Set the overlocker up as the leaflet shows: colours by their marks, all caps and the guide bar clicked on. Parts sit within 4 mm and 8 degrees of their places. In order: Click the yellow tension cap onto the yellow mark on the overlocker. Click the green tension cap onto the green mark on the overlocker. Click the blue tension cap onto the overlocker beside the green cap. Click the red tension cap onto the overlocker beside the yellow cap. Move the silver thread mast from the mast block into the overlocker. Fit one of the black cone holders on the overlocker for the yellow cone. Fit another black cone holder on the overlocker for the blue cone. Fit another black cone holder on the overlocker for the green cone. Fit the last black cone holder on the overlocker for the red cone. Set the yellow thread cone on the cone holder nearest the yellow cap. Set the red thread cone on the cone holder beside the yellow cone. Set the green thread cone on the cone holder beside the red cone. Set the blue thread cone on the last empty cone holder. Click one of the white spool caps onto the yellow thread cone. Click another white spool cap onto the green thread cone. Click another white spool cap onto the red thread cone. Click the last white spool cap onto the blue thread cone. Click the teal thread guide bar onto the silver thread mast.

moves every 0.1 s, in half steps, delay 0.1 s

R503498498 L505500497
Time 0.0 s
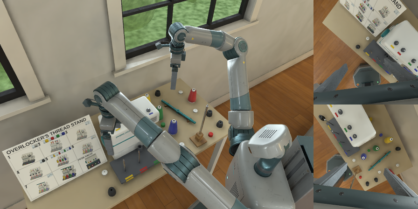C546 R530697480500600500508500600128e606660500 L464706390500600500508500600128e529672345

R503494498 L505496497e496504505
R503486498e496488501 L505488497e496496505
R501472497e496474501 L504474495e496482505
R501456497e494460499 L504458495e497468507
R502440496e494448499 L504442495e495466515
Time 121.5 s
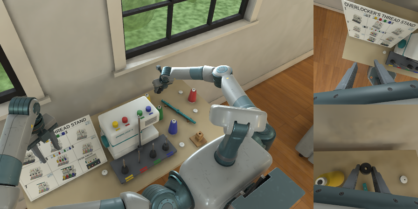C546 R513781549482590539591500542040e601695491 L405703369500600500552500586058e412664288

R518396388497496499500
R517400384499494498500
R516402382499494498500
R515406380499494498500
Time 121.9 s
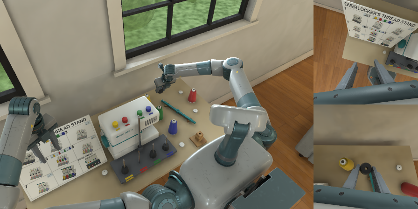C546 R515766534481590539590500544040e608686492 L405703369500600500552500586058e412664288

R515408380497494499500
R516410378497492499500
R515410376
R511412374500492500500e506442491
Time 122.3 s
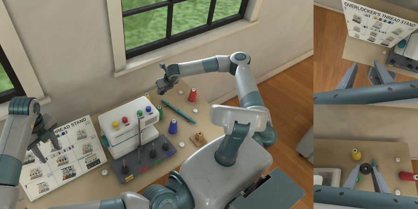C546 R517750513480590538588500547040e615675491 L405703369500600500552500586058e412664289

R510414372499492498500
R506418370499492498500
R502422367497492499500
R498426365
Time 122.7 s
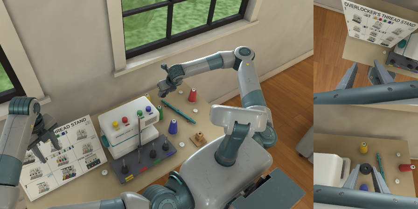C546 R517737493478590537586500551040e614666490 L405703369500600500552500586058e412664289

R494434363499494498500
R489442359499494498500e436442482
R483456356499492498500e421444478
R474468354e405450476
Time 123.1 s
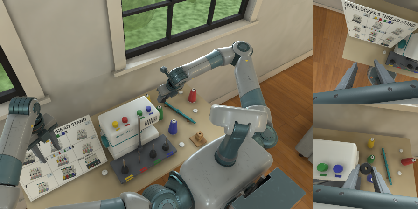C546 R516728472477590536585500553040e605657487 L405703369500600500552500586058e412664289

R467490354498494501500e389462472
R464508357498494501500
R457528361
R455542365
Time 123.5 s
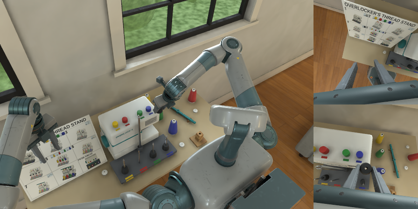C546 R511727452476590536583500556040e592652484 L405703369500600500552500586058e412664289

R449556374
R443566380
R438574387e352540439
R434580395
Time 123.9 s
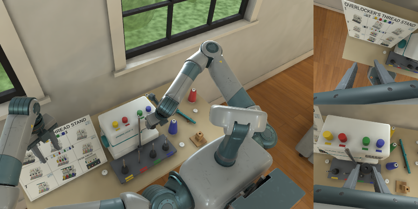C546 R502736432476591535583500556040e569654477 L405703369500600500552500586058e412664289

R432582406
R434578417
R447564437
R461546454
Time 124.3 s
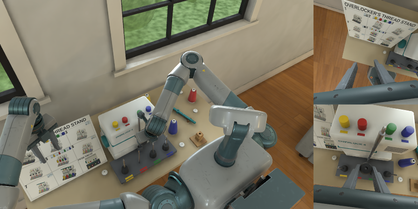C546 R491749418477591535583500556040e547662466 L405703369500600500552500586058e412664289

R478526474
hold
hold
hold
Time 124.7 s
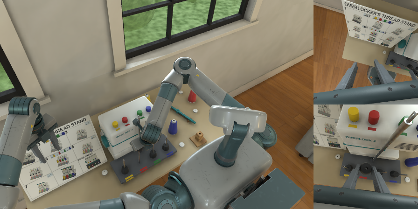C546 R487754413476591535583500556040e540667462 L405703369500600500552500586058e412664289

hold
R504512499
R504528499
R504540499
R504544499
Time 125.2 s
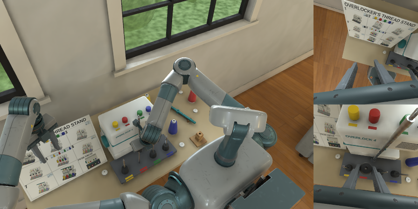C546 R487756413476591535583500556040e539669462 L405703369500600500552500586058e412664289

R503542498
R503538498
R503526498
hold
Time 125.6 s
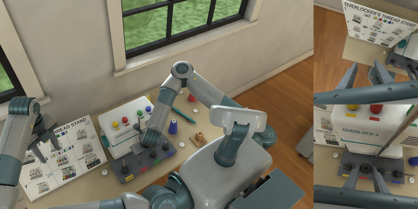C546 R487763413476591535583500556040e538673462 L405703369500600500552500586058e412664289

hold
hold
hold
R504504502
R507502503
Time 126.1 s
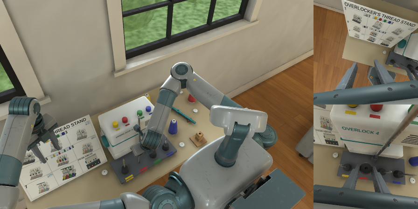C546 R487763413476590536583500556040e538674461 L405703369500600500552500586058e412664289

R505502504
R503502505
R499498503
R498496501
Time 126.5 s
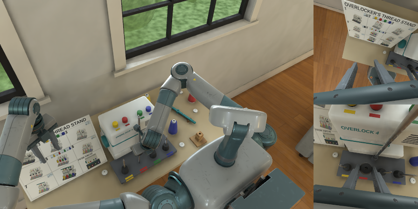C546 R487764414476591534582500557040e539674462 L405703369500600500552500586058e412664289

R499496498
R498496497
R500498493
R502498492
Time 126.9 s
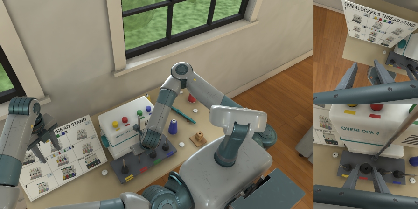C546 R487764413476591535583500556040e538674461 L405703369500600500552500586058e412664289

R505498492
R507498493
R509498496
R511498498
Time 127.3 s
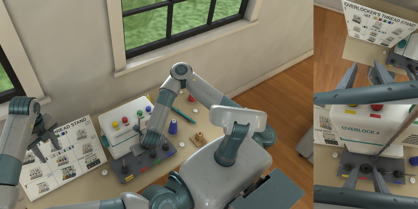C546 R487764413476590535583500556040e538674461 L405703369500600500552500586058e412664289

R509498499
R507498503
R506498501
R503498501
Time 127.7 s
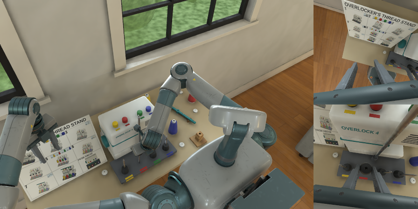C546 R487764413475590535582501557040e538674462 L405703369500600500552500586058e412664289

R502502499
R502504499
hold
hold
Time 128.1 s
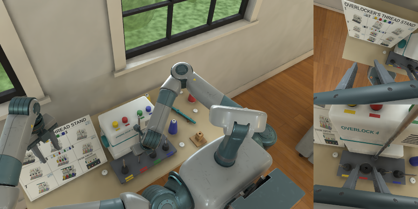C546 R487764413476591535583500556040e538674462 L405703369500600500552500586058e412664289

hold
hold
R503510498
R503526498
R503556498
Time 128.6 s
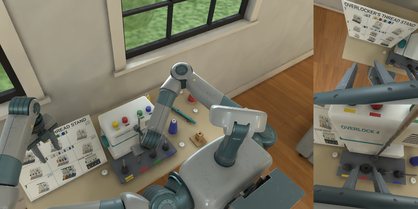C546 R487765413476591535583500556040e538675462 L405703369500600500552500586058e412664289

R503582498
R503602498
R502608499
R503594498
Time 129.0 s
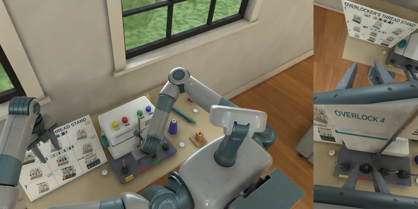C546 R487776413476591535583500556040e536683461 L405703369500600500552500586058e412664289

R504574499
R504552499
R502536499
R502520499
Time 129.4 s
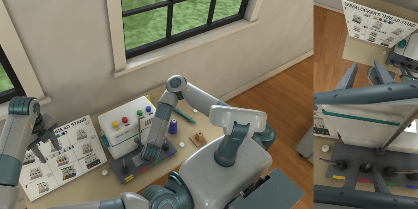C546 R487789413476591535583500556040e535693460 L405703369500600500552500586058e412664289

R502508499500500500518
hold
hold
hold
